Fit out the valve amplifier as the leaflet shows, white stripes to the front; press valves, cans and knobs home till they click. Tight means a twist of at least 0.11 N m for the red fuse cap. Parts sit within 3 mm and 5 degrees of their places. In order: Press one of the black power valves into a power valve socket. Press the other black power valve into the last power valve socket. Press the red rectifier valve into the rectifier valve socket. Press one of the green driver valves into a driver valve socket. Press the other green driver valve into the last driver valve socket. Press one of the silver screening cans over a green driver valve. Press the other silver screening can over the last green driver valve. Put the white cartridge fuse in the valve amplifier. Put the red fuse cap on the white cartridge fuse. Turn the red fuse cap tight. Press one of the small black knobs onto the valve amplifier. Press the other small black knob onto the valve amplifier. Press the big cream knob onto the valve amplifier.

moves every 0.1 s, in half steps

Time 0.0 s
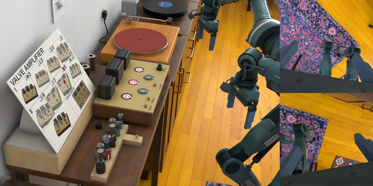C534 R584734702499600500470500595110e644686747 L589718537500600500470500595110e653675499

hold
R500496500 L500496500
R500486500e500486500 L500486500e500486500
R500472500e500470500 L500470500e500470500
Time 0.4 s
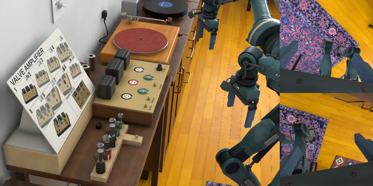C534 R584732702499600500470500595110e644685747 L589716537500600500470500595110e653675500

R500458500e500458500 L500458500e500458500
R500448500e500456500 L500448500e499454502
R500448500e498458499 L500448500e499454502
R500454500e500458500 L500454500e500456500
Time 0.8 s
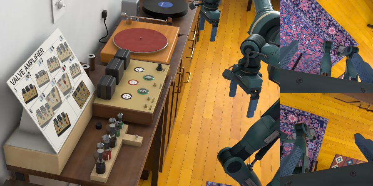C534 R584722702499600500470500595110e643676747 L589707537500600500470500595110e653665500

R500460500e500458500 L500460500e500458500
R500460500e500458500 L500460500e500458500
R500460500e500458500 L500460500e500458500
R500458500e500458500 L500458500e500458500
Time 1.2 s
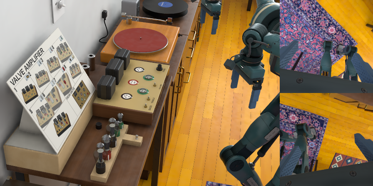C534 R584713702499600500470500595110e643667747 L589697537500600500470500595110e653656500

R500458500e500458500 L500458500e500458500
R500456500e500458500 L500456500e500458500
R500458500e500458500 L500458500e500458500
R500464500e500458500 L500464500e501460498
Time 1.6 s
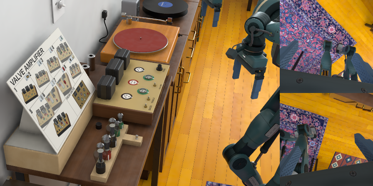C534 R584705702499600500470500595110e643659747 L589689537500600500470500595110e653647500

R500476500e500462500 L500476500e499466497
Re500480500 L500490500
R500498500
hold
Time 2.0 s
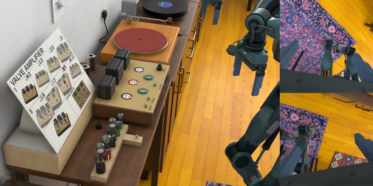C534 R584702702500600500470500595110e644654747 L589686537500600500470500595110e653643499

hold
R500498500
hold
B504498494
B510495483
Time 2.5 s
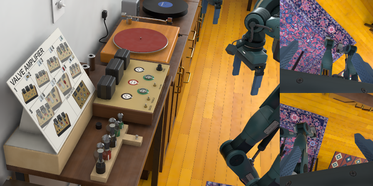C534 R584701703499600500471500596110e644654747 L587686538500600500471500596110e652643500

B518491470
B524487458
B531483447
B536479438
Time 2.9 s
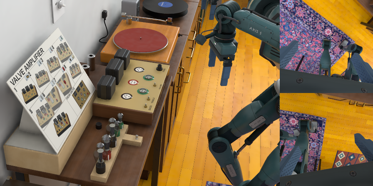C534 R583701714499600500481500598110e648654752 L569686550500600500482500598110e627643505

B540477431
B542475425
B544474422
B546473420
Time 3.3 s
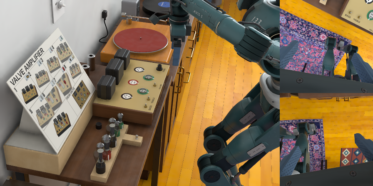C534 R586701739499600500506500600110e656654760 L532686584500600500506500600110e584643523

B546473420
B544474423
B540476428
B536479435
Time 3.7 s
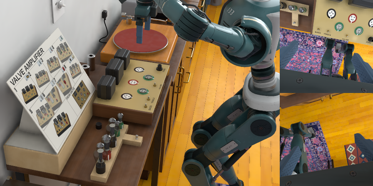C534 R593702761499600500528500596110e667654766 L507686622500600500528500596110e543643551

B532482443
B528485453
B521489464
B514493476
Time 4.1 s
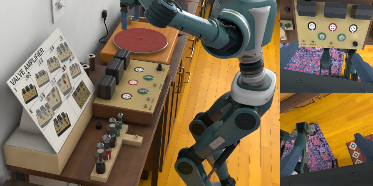C534 R600702773499600500540500592110e674654768 L496686646500600500540500592110e521643574

B506497489
hold
hold
L499508483500502500460 B500500500
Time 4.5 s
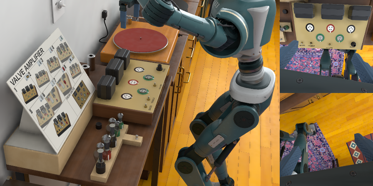C534 R601701774499600500541500591110e675654768 L496686647500600500541500591110e518643577

L496520466500504500460
L493534441500506500460
L493544424500510500461
L492548414500510500500
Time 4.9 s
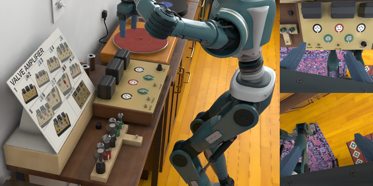C534 R600701774499600500541500591110e675654768 L494693634500600500546500589076e521650567

L492550411500510500500
L490550410500512500500
L491550408498512499500e543550438
L491550408498510499500e547548443
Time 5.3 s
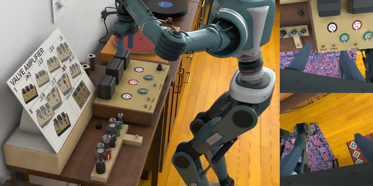C534 R600701774499600500541500591110e675654768 L492703617500600500552500585060e528661552

L492550411499510502500
L492552411499510502500
L492552411500510500500
L491550408498512499500
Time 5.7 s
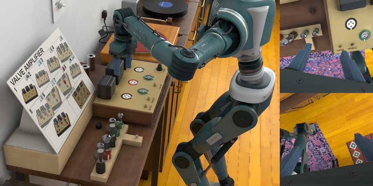C534 R600701774499600500541500591110e675654768 L490715596500600501559500580060e539673542

L491550408498512499500
L491550408499510502500
L492550411499510502500
L492550411500510500500
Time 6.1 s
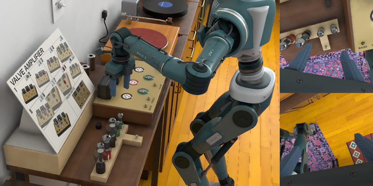C534 R600701774499600500541500591110e675654768 L488726577500600500566500575060e550682537

L492550411498510499500e535534490
L492548411497510501500e532532492
L492546418499510502500
L494536436500508500500
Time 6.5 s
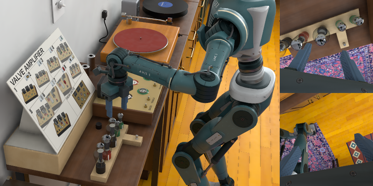C534 R600701774499600500541500591110e675654768 L487735561500600500570500571060e557687535

L495524456500506500500
L497512479
L500504493
hold
hold
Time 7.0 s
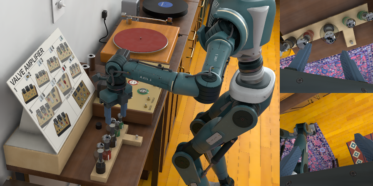C534 R600701774499600500541500591110e675654768 L486738555500600500572500569060e558688534

hold
hold
L499498502
L498498503
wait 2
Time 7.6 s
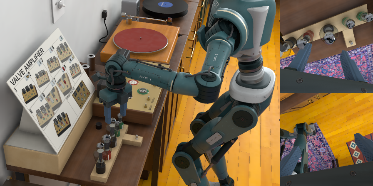C534 R600701774499600500541500591110e675654768 L486738555500600500572500569060e558688534

hold
L493506510
L486516517
L485536519
L488554514
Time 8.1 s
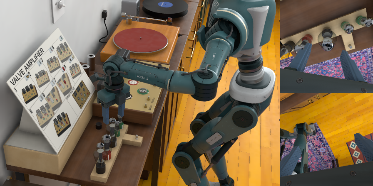C534 R600701774499600500541500591110e675654768 L484741558500600500572500569060e555686535

L495562508
L498560503
L500546500e490486501
L500530500
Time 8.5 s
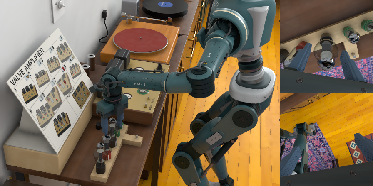C534 R600701774499600500541500591110e675654768 L483752559500600500572500569060e553683536

L500516500
hold
hold
L500500500500500500460
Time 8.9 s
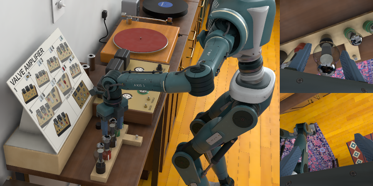C534 R600701774499600500541500591110e675654768 L483755559500600500572500569060e552683536

L500500500500500500460
L500500500500500500460
L500500500500500500460
L500500500500500500490
L500500500500500500490
L500500500500500500490
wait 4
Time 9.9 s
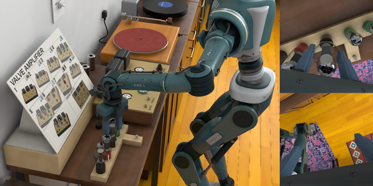C534 R600701774499600500541500591110e675654768 L483755559500600500572500569045e552683536

L500482500
L500462500
L501438503500498500500
L502422508
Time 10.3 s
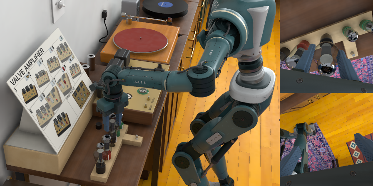C534 R600701774499600500541500591110e675654768 L483748559500600500572500570045e554683535

L503408521500496500500
L506408538498496499500
L512426565498494499500
L517452590500494500500
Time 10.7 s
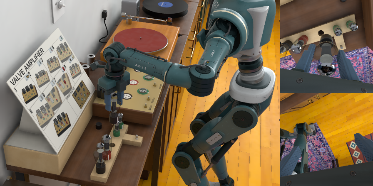C534 R600701774499600500541500591110e675654768 L484730567500600500570500572045e552682536

L521474602500492500500
L521486607501492498500
L521492607501492498500
L521494610503492499500
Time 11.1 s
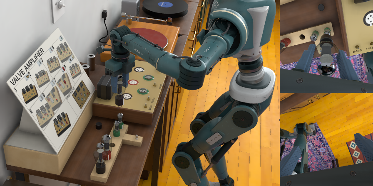C534 R600701774499600500541500591110e675654768 L488726586500600499566501575045e544678539

L521496610502492501500e448472533
L522496608502492501500e441464543
L521496607502490501500e439458549
L522498608501490498500e437460556
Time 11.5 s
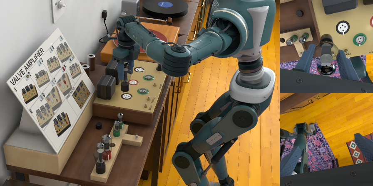C534 R600701774499600500541500591110e675654768 L494726612499600499560501580045e532671547

L521498610501492498500e433468566
L521500610502492501500e437472571
L522500608502492501500e440470580
L522502608500492500500e444470590
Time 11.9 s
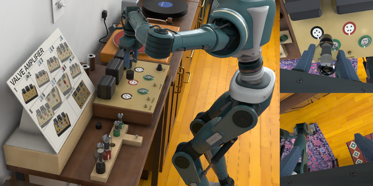C534 R600701774500600500541500591110e675654768 L498725635499600499555501583045e518664563

L520502609503492499500e449476596
L520504609503490499500e455482597
L521504607502490501500e462486602
L522508608502492501500e469490606
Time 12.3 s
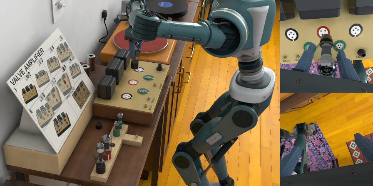C534 R600701774499600500541500591110e675654768 L502726655500600499550501587045e508659584

L522520605500492500500e475496603
L519530599501492498500
L514542574
L509546549502496501500
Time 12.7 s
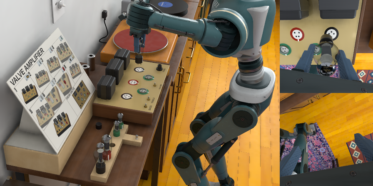C534 R600701774499600500541500591110e675654768 L507732678500600499545501589045e504661605

L503538521
L500524507
L500510500
hold
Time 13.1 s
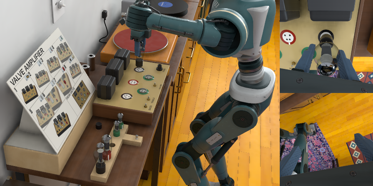C534 R600701774499600500541500591110e675654768 L507738681500600500544500590045e503664608

hold
L498500499
L498502499
L501506498
L501508498
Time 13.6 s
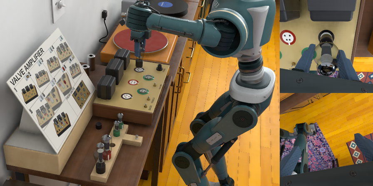C534 R600701774499600500541500591110e675654768 L507739680500600500544500590045e503664608

L501510498
L500510500
L500510500
L500508500
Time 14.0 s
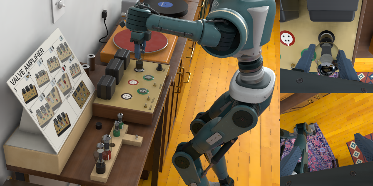C534 R600701774499600500541500591110e675654768 L507741680500600500544500590045e503665608

L500510500
L500512500
L500514500
L500516500
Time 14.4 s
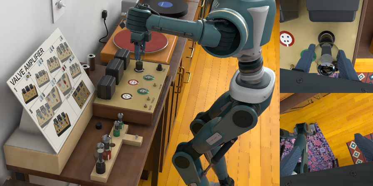C534 R601701774499600500541500591110e675654768 L507742680500600499544501590045e503666608

L500516500
L500520500
L500524500
L500526500
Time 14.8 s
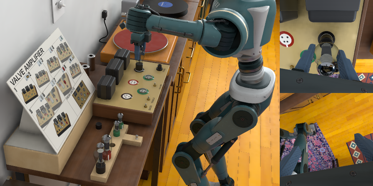C534 R601701774499600500541500591110e675654768 L507743680499600499544501590045e503667609

L501520498
L501512498
L500508500e501496503
L500504500
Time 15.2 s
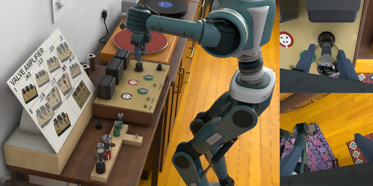C534 R601701774499600500541500591110e675654768 L507743680499600500544501590045e503666609

L500502500
L500498500
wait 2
L500498500500502500515
hold
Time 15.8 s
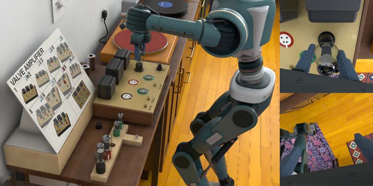C534 R600701774499600500541500591110e675654768 L507743680500600500544500590046e503666609

L500498500500500500500
hold
hold
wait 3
L503502499
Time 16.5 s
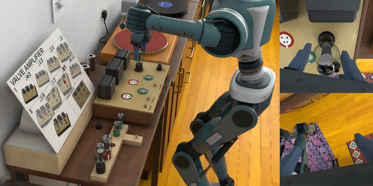C534 R600701774499600500541500591110e675654768 L507743680500600500544500590060e503666608

hold
hold
hold
L500476500
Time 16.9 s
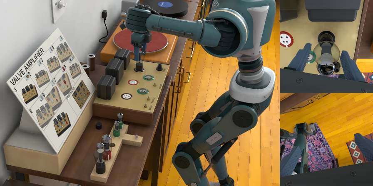C534 R600701774499600500541500591110e675654768 L508743680500600500544500590060e503666608

L500450500
L498430499
L499424494
L494428470500496500500
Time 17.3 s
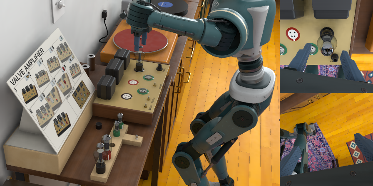C534 R600701774499600500541500591110e675654768 L508730680499600500544500590060e504660606

L488440437500490500500e515468433
L483458412500486500500
L481476401499484497500
L480492396498484499500
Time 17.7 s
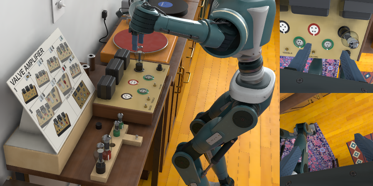C534 R600701774499600500541500591110e675654768 L504721661500600500535500594060e508657588

L481500394500484500500
L481504394500484500500e540516402
L481504394498484499500
L482504397498484499500
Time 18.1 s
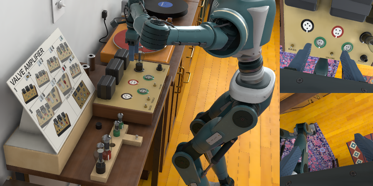C534 R600701774499600500541500591110e675654768 L500721638500600500524500597060e516661567

L480506396498484499500
L481508394500484500500
L481508394499484502500
L481508394497484501500
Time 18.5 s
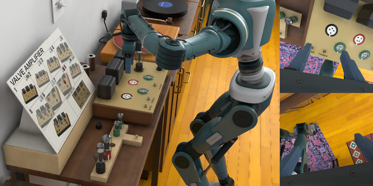C534 R600701774499600500541500591110e675654768 L496723616500600501512499599060e529669550

L480508396497484501500
L480508396498484499500
L481508394500484500500
L481510394500484500500
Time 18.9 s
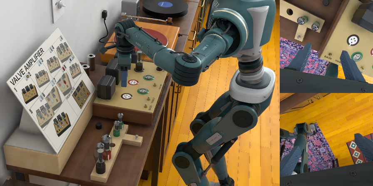C534 R600701774499600500541500591110e675654768 L492724594500600501500499600060e542677540

L481512394498484499500
L480510396497484501500e545526482
L480510396497484501500e538526486
L480512396500484500500e534526489
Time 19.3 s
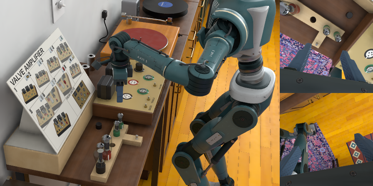C534 R600701774499600500541500591110e675654768 L488726575500600500490500600060e552682536

L482512397500484500500
L482514397497484501500
L480514396497484501500
L480516396499484502500
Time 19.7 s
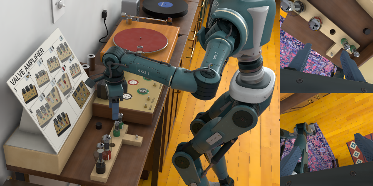C534 R600701774499600500541500591110e675654768 L484730550500600501477499597060e556685534

L482520397500484500500
L481528401500484500500
L482534411497486501500
L486530431497490501500
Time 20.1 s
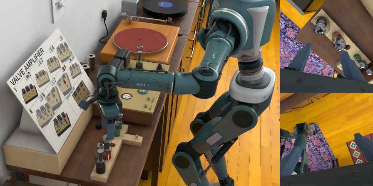C534 R600701774499600500541500591110e675654768 L480736530501600501467500594060e555684535

L489520455499494502500
L493510478499496502500
L497504493e499508502
hold
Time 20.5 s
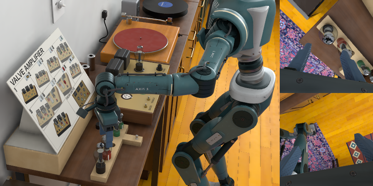C534 R600701774499600500541500591110e675654768 L479738526500600501465500594060e554683535

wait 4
L499500502
hold
hold
hold
L488504497500498500500
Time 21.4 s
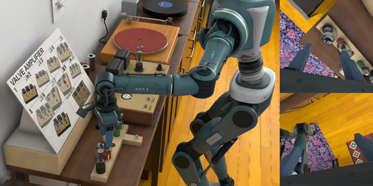C534 R600701774499600500541500591110e675654768 L479738526500600500465500594060e554684535

L478514493500496500500
L478536490500496500500
L484554492500496500500
L492562495
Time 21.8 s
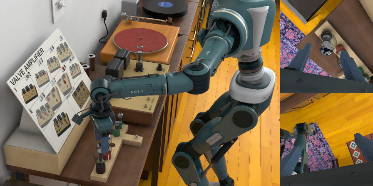C534 R600701774499600500541500591110e675654768 L475743525500600501462500593060e549681537

L497558498
L500546500
L503530499
L501514498
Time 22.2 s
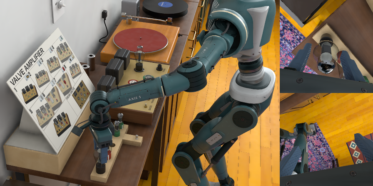C534 R600701774499600500541500591110e675654768 L475755524500600500462500592060e546681538

L500504500
hold
L500500500500500500460
L500500500500500500460
